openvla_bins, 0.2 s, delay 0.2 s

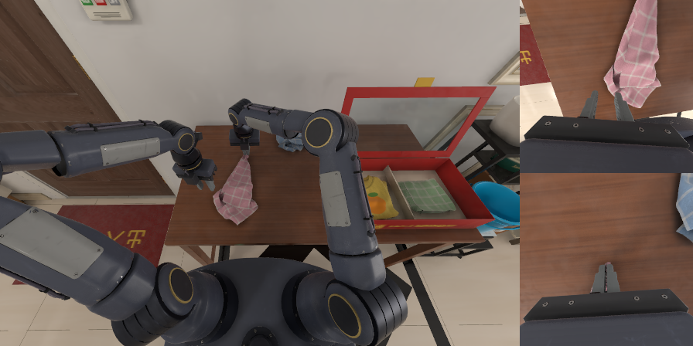R -57 -90 818, 0 46 89, 100 -1 0, 2. L -178 44 646, 11 58 81, 98 8 -19, 30. Base. Head 0 54. Camera 651, 0 -58 -81

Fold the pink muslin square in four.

128 128 128 128 128 128 4 144 134 134 129 129 140 70 128 128 128 128 128
